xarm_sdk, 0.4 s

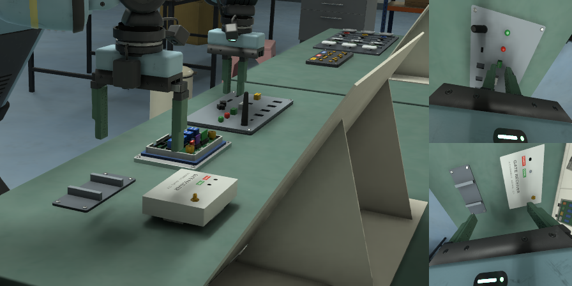R 610 -267 115, 1 0 -100, 100 5 1, 109. L 520 272 66, 1 -1 -100, -100 -5 0, 20. Base. Camera 1104 -1095 412, -39 87 -30, 90 43 5
right.set_servo_cartesian([609.9, -267.4, 115.0, 179.4, 0.0, 92.9])
right.set_gripper_position(845)
left.set_servo_cartesian([519.9, 272.1, 66.2, -179.7, -0.5, -87.0])
left.set_gripper_position(153)
base.move(0.0, 0.0, 0.0)

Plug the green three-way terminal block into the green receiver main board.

right.set_servo_cartesian([610.2, -267.7, 114.2, 179.4, 0.0, 92.9])
left.set_servo_cartesian([519.9, 278.3, 42.4, -179.5, 0.1, -86.6])
base.move(-0.2, 0.2, 0.0)
